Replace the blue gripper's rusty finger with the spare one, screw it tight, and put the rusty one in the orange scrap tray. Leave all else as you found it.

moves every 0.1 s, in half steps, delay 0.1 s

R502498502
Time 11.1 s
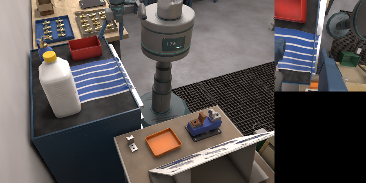C544 R472652505501600500598499521090e516517554

R509494498498500500500
R519486490496500501500
R537474477491500502500
R559460464487500501500
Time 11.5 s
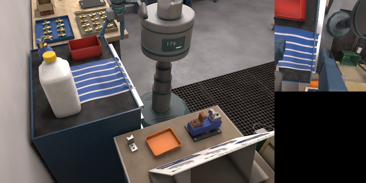C544 R474650504500600498598500521090e517517554

R577450450484500500500
R586442440481500502500
R591440438479500501500
R593438438479500501500
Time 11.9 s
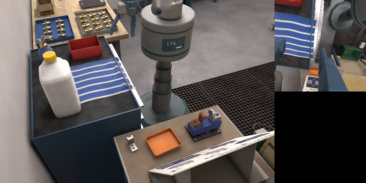C544 R492639491498599486598505521090e531512562

R591438437479500500500
R591438436479500500500
R593438436477500499500
R592438438477500500500
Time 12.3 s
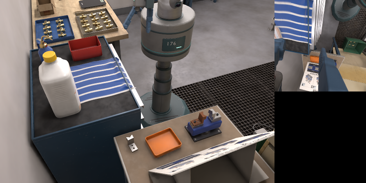C544 R511627478497596472598509519090e539510570

R588440440478498500500
R583444444480498500500
R566456456485500499500
R545468470489500499500
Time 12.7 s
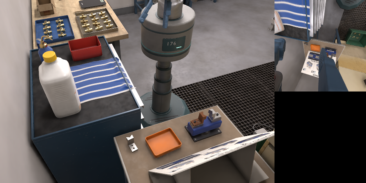C544 R527616467495592460598513518090e542510575

R523482483
R510490494
hold
hold
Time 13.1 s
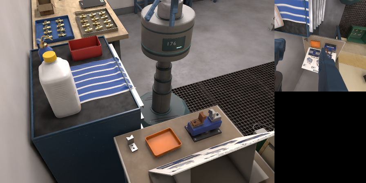C544 R530614464496591458598513518090e542510575

hold
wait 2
R500496504
hold
hold
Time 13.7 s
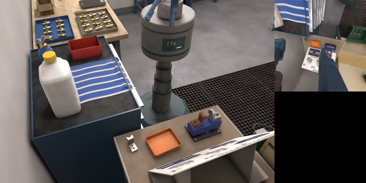C544 R530614465496591458598512518090e542510575

hold
hold
B504500500
B513499500
B526497500
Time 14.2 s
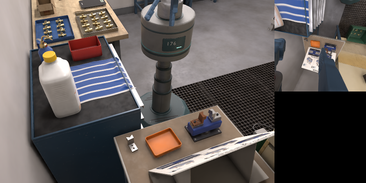C544 R530614464496591458598512518090e542510573

B539496500
R500502496500500500500 B550496499
B559495499
B564494500
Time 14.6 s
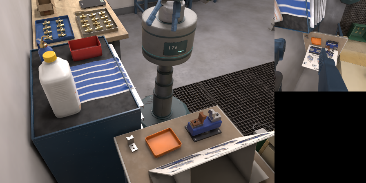C544 R532614447496591458598513518090e544510554

B566494500
B566494499
B562494499
B555495500
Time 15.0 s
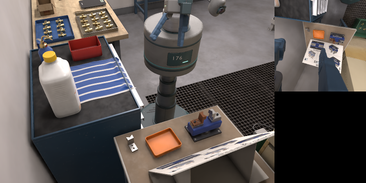C544 R535614420496591458598513518090e547510528

B545496500
B533497500
B520498500
hold
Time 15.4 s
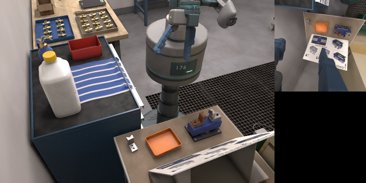C544 R537614403496591458598513518090e549510514

hold
hold
hold
hold
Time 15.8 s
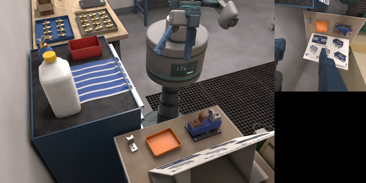C544 R537614403496591458598513517090e549510513

hold
hold
R501496503
hold
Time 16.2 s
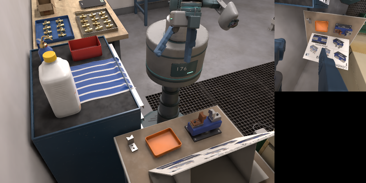C544 R537614403496591458598513518090e549510513

hold
hold
R501502503
R501510503e499512497
R501520503e500524500
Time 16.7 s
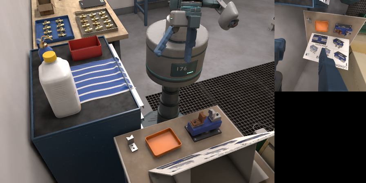C544 R537614402496591458598513518090e549510513

R501530503e500536500
R501538503e501540498
R501548503e499544495
R501552503e500544493
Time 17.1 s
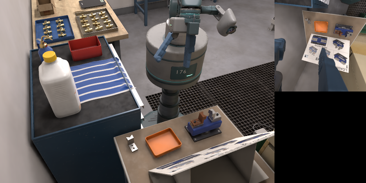C544 R537620402496591458598513518090e549516513

R501546503e500544496
R501544503e499544497
R501542503e499544497
R501540503e501544498
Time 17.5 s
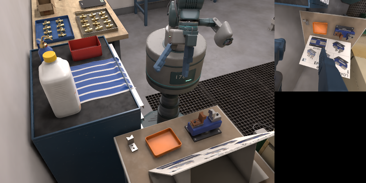C544 R537631402496591458598513518090e549525512

R501540503e500544500
R501542503e501544498
R501542503e499544497
R499542502e499544497
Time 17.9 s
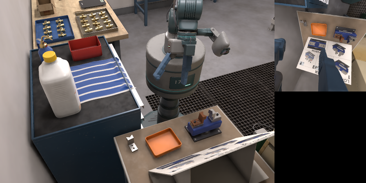C544 R537640403496591458598513518090e549534512

R499540502e500544500
R501540503e500544500
R501540503e500544500
R501542503e501544498
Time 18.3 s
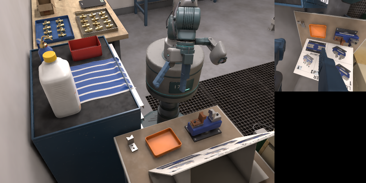C544 R537650402496591458598513518090e549545512

R501542503e501544498
R501540503e500544500
R501542503e501544498
R499540502e499544497
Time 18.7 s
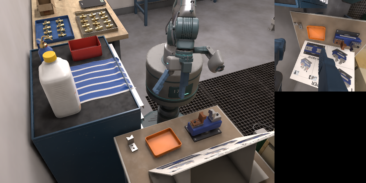C544 R537659403496591458598513518090e549555512

R501540503e501544498
R501540503e500544500
R501536503e499544502
R499528502e500542504
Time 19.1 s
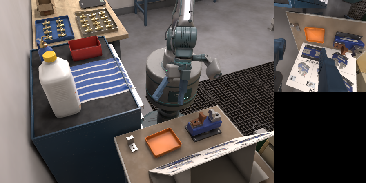C544 R537668403496591458598513518090e549564512

R501516503e501530503
R501506503
hold
hold
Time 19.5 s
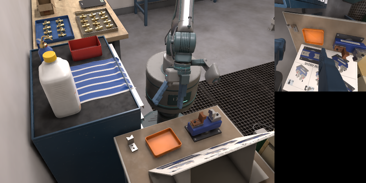C544 R537671403496591458598513518090e549567513

hold
hold
E501501
E514507
E539521
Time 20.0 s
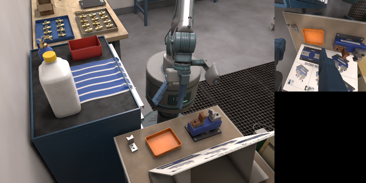C544 R537671403496591458598513518090e549567513

E573538
E606556
E632570
E648579
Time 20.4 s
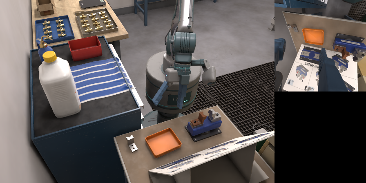C544 R537671403496591458598513518090e549567513

E652581
E643576
E622565
E591548
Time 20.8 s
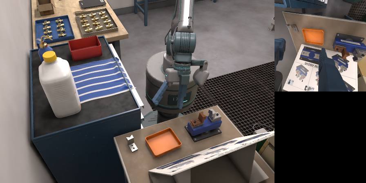C544 R537671403496591458598513518090e549567513

E555529
hold
hold
hold
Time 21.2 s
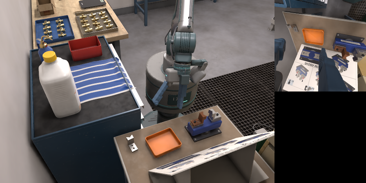C544 R537671403496591458598513518090e549567513

hold
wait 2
R510502500506498499500
R521508498514498499500
R540514493527496499500
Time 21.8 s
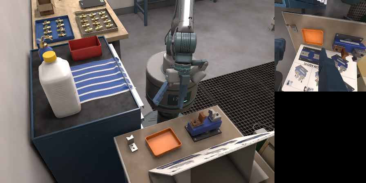C544 R539672402497592462598511519090e549567510

R554520492539494499500
R563522490543492498500
R564522489544492497500
R548516495534494495500
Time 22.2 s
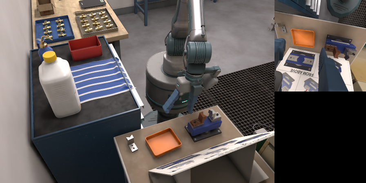C544 R551677400498599489597504526090e550571493

R532510498521496497500
R514502502511498499500
hold
hold
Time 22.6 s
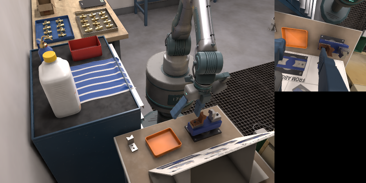C544 R555678399499600500596501528090e551573486

hold
R501508502
R501518502
R500534500501500498500
R500540500
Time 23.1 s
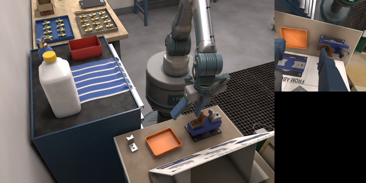C544 R555681399500600500596500528090e551574484

R500538500
R501526502498500499500
R501514502
R499508502
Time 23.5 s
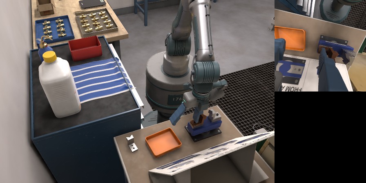C544 R555688399500600500596499528090e551575481

R499506502
R499506502
R501504502
R501506502
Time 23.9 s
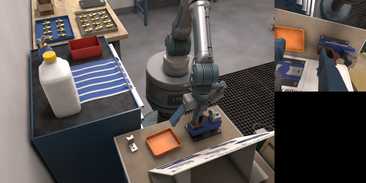C544 R555689399501600500596500528090e551575481

hold
hold
R502512501500452500500
R503520497500402500500
R506520496502376501500
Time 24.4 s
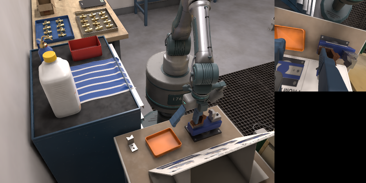C544 R555689399501600499588500547090e551575480

R507520497502372501500
R507520499501372501500
R507520500501374502500
R509520501501374502500
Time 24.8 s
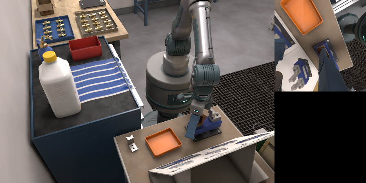C544 R556690398501600501518499598090e552576478

R508520503500374500500
R507520505500374500500
R506520507500382500500
R504520505500422500500
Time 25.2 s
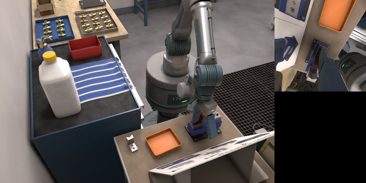C544 R557689398500600501444499583090e552576479

hold
R502520503502494499500
hold
hold
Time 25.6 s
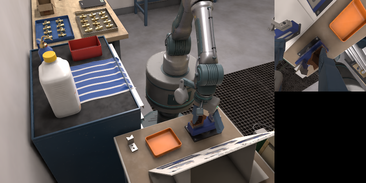C544 R558689398499600501419499559090e552576479

R502512503
R502502503
R502496503
R500492507
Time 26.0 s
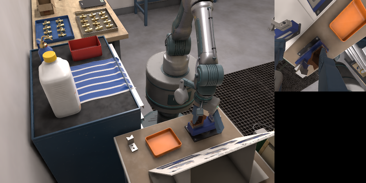C544 R558689398500600501419499559090e552576479

R495492524
R490494540
R492504533
R499510513
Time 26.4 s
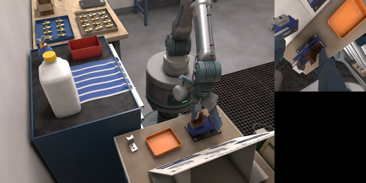C544 R556689404500600501419499559090e552574484

R509510496
R513502488
R503498483
R491498477
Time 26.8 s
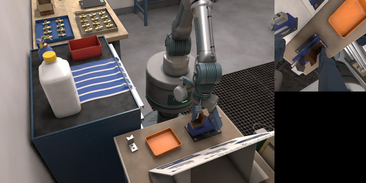C544 R558691403500600502419499559090e552574482

R485498469497500500500
R485498469
R487496482
R489496498
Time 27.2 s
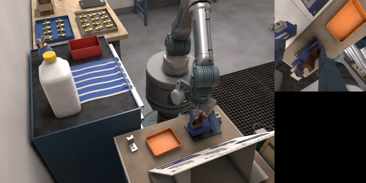C544 R554691398500600502419499559090e551576478

R499496516
R510496527
R520496530
R522498526
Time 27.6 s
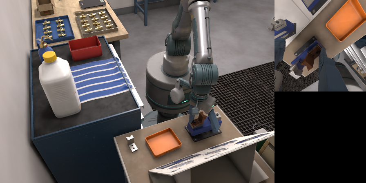C544 R555690402500600501419499559090e551574482

R521498512
R516498498
R501498484
R489498476
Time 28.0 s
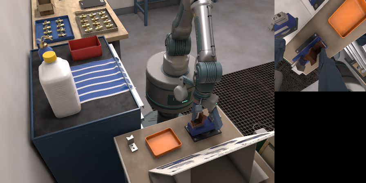C544 R558690403499600501420499559090e552574482

R483498467
R485498469
R493498478
hold
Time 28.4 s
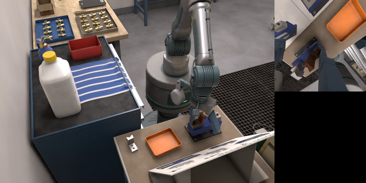C544 R554690398499600502419498559090e551576478

hold
hold
R499498498
R495498504
R501498514
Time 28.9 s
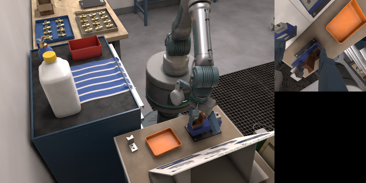C544 R554690398500600501419499559090e551576478

R510496527
R520496530
R522496526
R520498513
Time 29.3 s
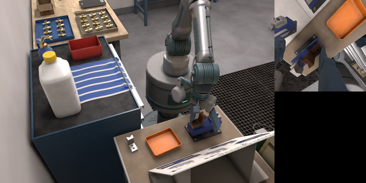C544 R557690403500600501419499559090e552574482

R514498499
R501498484
R491498474
R485498466
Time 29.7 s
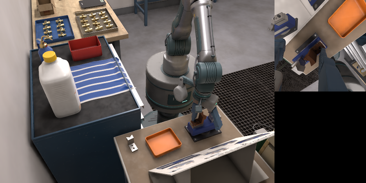C544 R557690402499600502420498559090e552575481

R485498469
R487498482
R490498497
R501498514
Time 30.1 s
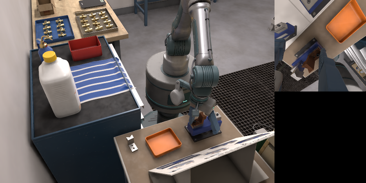C544 R554690398500600501419499559090e551576478

R510498527
R519496529
R521496525
R520498513
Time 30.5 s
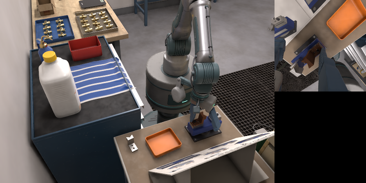C544 R556690402500600501419499559090e552574482

R514498499
R502498486
R491498474
R486498468
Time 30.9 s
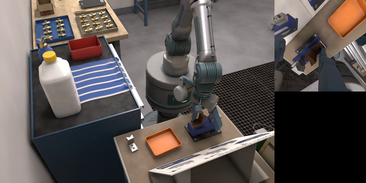C544 R557690402499600502420498559090e552575481

R483498467
R487498482
R490498497
R501498514
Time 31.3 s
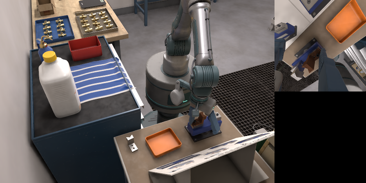C544 R554690398500600501419499559090e551576478

R510496527
R519494529
R522496526
R520498513
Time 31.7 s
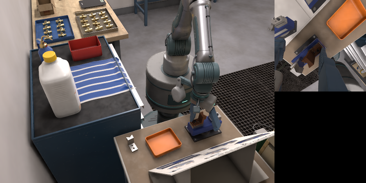C544 R556690402500600501419499559090e552574482

R514498499
R501498484
R491498474
R485498466
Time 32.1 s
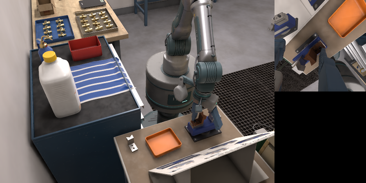C544 R557690402499600502420498559090e552574482

R483498467
R487498482
R490498497
R499498516
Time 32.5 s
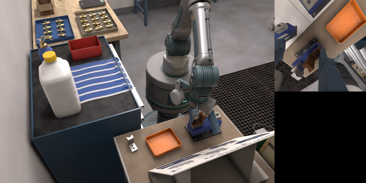C544 R554690398500600502419499559090e551576478

R510498527
R520496530
R523498525
R520498510
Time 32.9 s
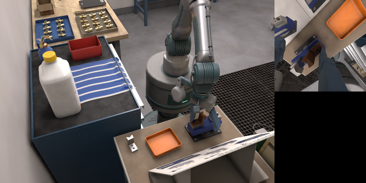C544 R557690403500600501419499559090e552574483

R514498499
R499498486
R492498476
R486498468
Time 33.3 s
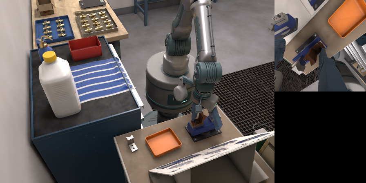C544 R557690401499600501420499559090e552575481

R486498471
R493498478
hold
hold
